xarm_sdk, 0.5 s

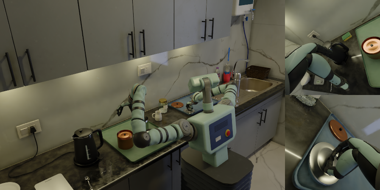R 559 -393 15, 5 -1 -100, 98 -21 5, 3, tips 15 27 90, 16 48 91, 5 36 60. L 346 429 350, 0 0 -100, -87 -50 0, 81, tips 13 10 103, 18 -89 104, 3 -90 105. Base. Camera -806 1177 1060, 73 -56 -39, -62 -78 -5
right.set_servo_cartesian([559.4, -393.5, 14.6, 177.3, 0.2, 77.7])
right.set_gripper_position(32)
right.move_thumb(14.9, 26.8, 90.0)
right.move_index(16.0, 48.4, 91.2)
right.move_middle(5.2, 36.2, 60.1)
left.set_servo_cartesian([346.1, 428.9, 349.6, -179.9, 0.0, -60.1])
left.set_gripper_position(850)
left.move_thumb(12.7, 10.3, 103.3)
left.move_index(17.8, -89.0, 104.3)
left.move_middle(3.4, -89.5, 105.2)
base.move(0.0, 0.0, 0.0)

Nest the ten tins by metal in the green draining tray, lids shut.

right.set_servo_cartesian([557.9, -387.8, 40.9, 177.1, 0.1, 79.5])
right.set_gripper_position(0)
right.move_thumb(16.9, 44.1, 80.2)
right.move_index(19.0, 31.9, 80.3)
right.move_middle(5.3, 36.3, 55.9)
left.set_servo_cartesian([346.4, 428.6, 349.7, -179.9, 0.0, -60.1])
